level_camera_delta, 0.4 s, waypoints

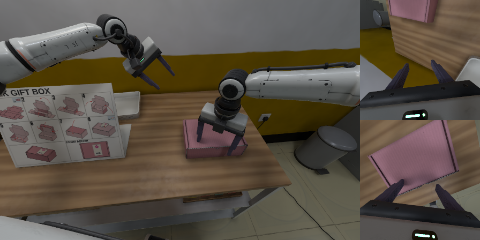R 129 439 297, -1 100 1, 88 1 -48, 109. L -67 302 535, 44 80 40, -76 57 -30, 76. Base. Head 12 46. Camera 1264, 0 72 70, 100 0 0

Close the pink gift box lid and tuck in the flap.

R500504500499500499501 L409457531503479498490 B500500500
